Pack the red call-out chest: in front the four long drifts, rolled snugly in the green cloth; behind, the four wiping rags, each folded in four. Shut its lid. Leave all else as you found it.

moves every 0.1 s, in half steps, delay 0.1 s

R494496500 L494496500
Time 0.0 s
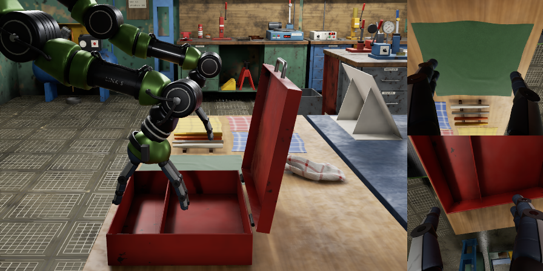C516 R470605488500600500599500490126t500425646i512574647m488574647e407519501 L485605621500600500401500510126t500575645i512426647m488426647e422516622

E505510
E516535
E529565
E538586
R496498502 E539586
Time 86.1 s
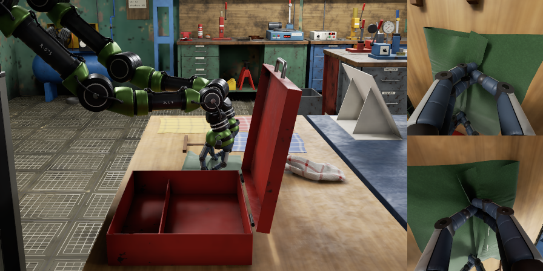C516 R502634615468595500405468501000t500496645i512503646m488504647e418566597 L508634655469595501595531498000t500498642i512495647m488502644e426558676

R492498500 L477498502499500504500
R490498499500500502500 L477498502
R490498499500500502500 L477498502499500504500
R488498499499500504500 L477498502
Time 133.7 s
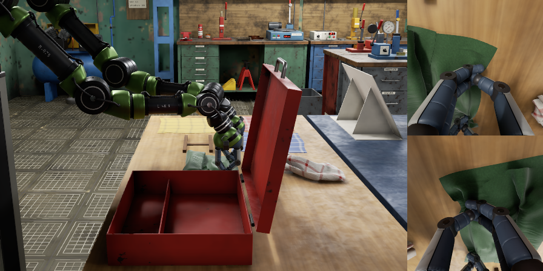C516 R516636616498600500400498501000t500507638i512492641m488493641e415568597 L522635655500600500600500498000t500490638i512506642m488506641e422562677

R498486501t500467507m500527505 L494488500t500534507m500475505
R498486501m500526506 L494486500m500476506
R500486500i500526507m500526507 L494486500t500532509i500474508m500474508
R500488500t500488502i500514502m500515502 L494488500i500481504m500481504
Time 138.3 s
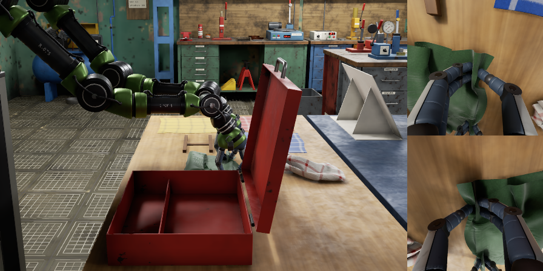C516 R520635611500600500400500501009t500488645i512512647m488515647e418566596 L519635659500600500600500498006t500512645i512489647m488489647e418566680

Rt500504501i500495500m500495500 Lt500496501i500505500m500505500
Rt500504501i500495500m500495500 Lt500496501i500505500m500506500
Rt500504500i500495500m500495500 Lt500495500i500506500m500506500
Rt500505500i500494500m500494500 Lt500494500i500506500m500506500
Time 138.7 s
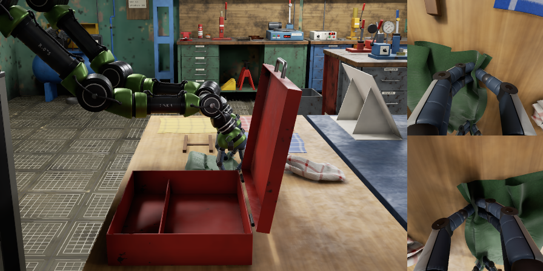C516 R520635611500600500400500501000t500492646i512508647m488511647e418566596 L519635659500600500600500498000t500507646i512493647m488493647e418566680

Rt500506500i500494500m500494500 Lt500496499i500505499m500505499
Ri500493499m500498499 Lt500491496i500508496m500508496
Rt500508496i500492497m500493497 L498508501t500485492i500513494m500513494
Rt500515492i500486493m500487494 Lt500481490i500517492m500516492
Rt500519489i500482491m500484493
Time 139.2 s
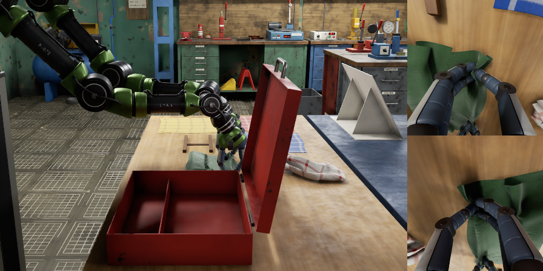C516 R520634611500600500400500501000t500494647i512507648m488508647e418566596 L519634659500600500600500498000t500506646i512494648m488494648e418566680

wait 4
L500506502
hold
hold
R498508500m500487494 L500508502
hold
hold
hold
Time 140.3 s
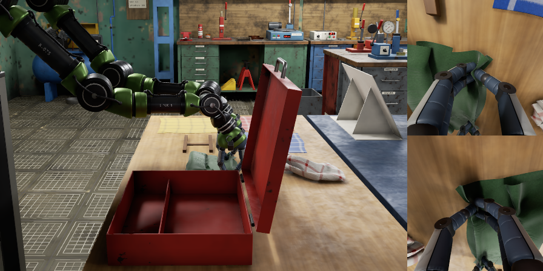C516 R520634611500600500400500501000t500495646i512507648m488506646e418566596 L520634659500600500600500498000t500506646i512494648m488494647e419566680

R498510500 L500508502
hold
hold
L500508500
hold
L502508500
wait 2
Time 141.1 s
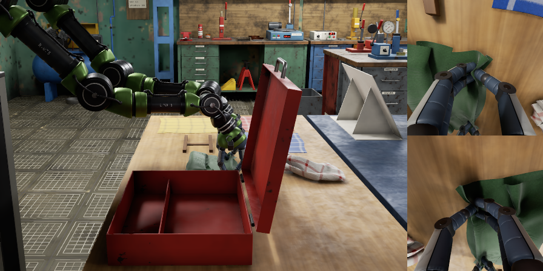C516 R520635611500600500400500501000t500495646i512507648m488506646e419565596 L520634659500600500600500498000t500506646i512494648m488494647e419565680

L500508502
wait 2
R498504500 L498502501
R496498499 L498496501
R494488499 L498486501
R492478500 L496476501
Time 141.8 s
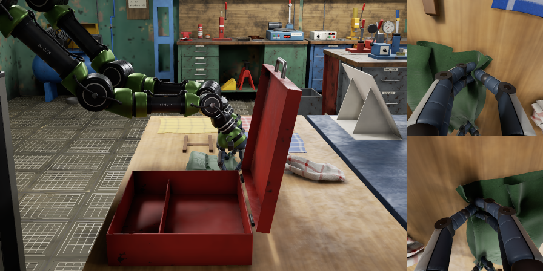C516 R520634611500600500400500501000t500495646i512507648m488506646e418566596 L520634659500600500600500498000t500506646i512494648m488494647e419565680

R488468499 L491466502
R485464500 L487464501
R484464500 L485464500
R483466502 L484466500
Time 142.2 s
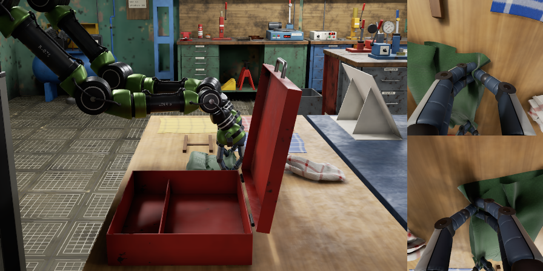C516 R519631611500600500400500501000t500495646i512507648m488506646e416568595 L519631660500600500600500498000t500506646i512494648m488495647e417567680

R481468501 L481468501
R479470501 L477470500
R475472500 L475470500
R473474499 L473472501
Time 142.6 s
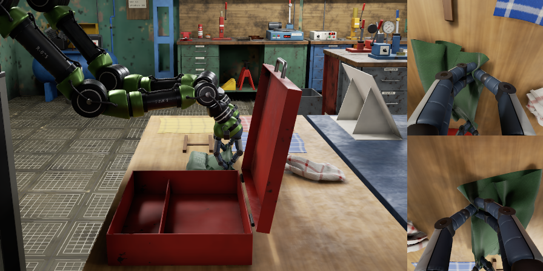C516 R516626611500600500400500501000t500495646i512507648m488506646e413570595 L517625660500600500600500498000t500506646i512494648m488495647e415569681

R471474501 L473474501
R473474501 L473474501
R475474502 L475474500
R479470501 L477472500
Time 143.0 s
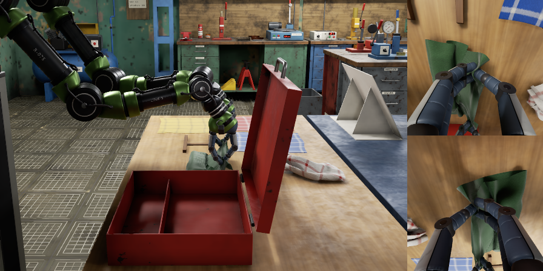C516 R512622611500600500400500501000t500495646i512507648m488506646e410573595 L513621660500600500600500498000t500506646i512494648m488495647e411572681

R480470499 L482470499
R482470499 L481470501
R485472500 L485472500
R489476501 L487476501
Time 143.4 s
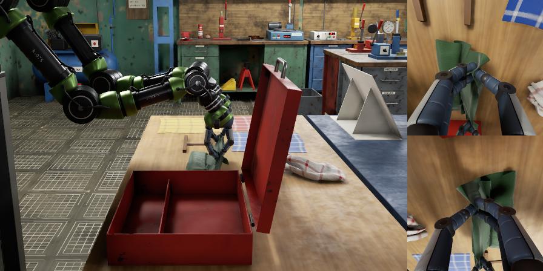C516 R509617611500600500400500501000t500495646i512507648m488506646e407574594 L510617660500600500600500498000t500506646i512494648m488495647e409574681

R494484500 L494484500
hold
L498496500
hold
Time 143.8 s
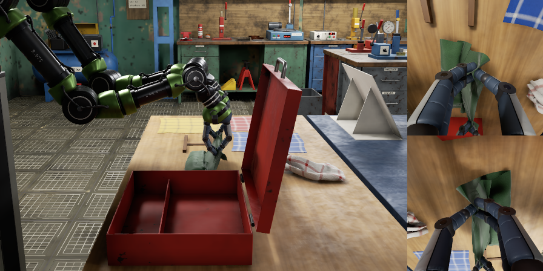C516 R508614611500600500400500501000t500495646i512507648m488506646e407574595 L508614660500600500600500498000t500506646i512494648m488495647e408574681

hold
R496494501 L498494500
R496490501 L496490501
R494486500 L494484500
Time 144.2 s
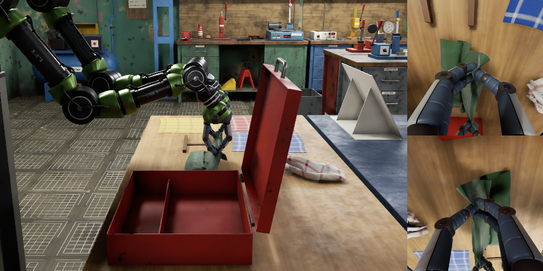C516 R508614611500600500400500501000t500495646i512507648m488506646e407574595 L509614660500600500600500498000t500506646i512494648m488495647e408574681

R492482500 L492480500
R492478500 L492478500
R492476500 L492478500
R492476500 L494476500
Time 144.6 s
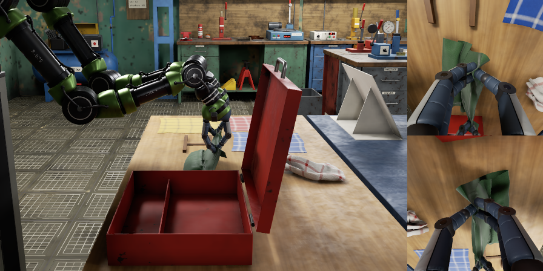C516 R507612611500600500400500501000t500495646i512507648m488506646e407575595 L508611660500600500600500498000t500506646i512494648m488495647e408574681

R492476500 L491476502
R492476500 L491476502
R492478500 L492476500
R494480500 L494480500
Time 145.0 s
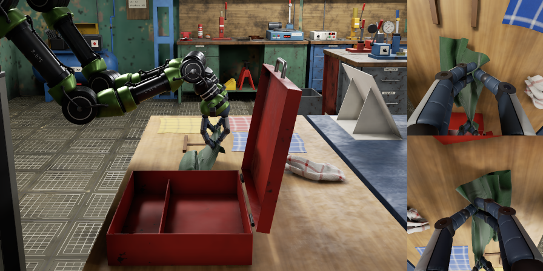C516 R506608611500600500400500501000t500495646i512507648m488506646e407575595 L507608660500600500600500498000t500506646i512494648m488495647e408574681

R494482500 L494484500
L496488501
hold
hold
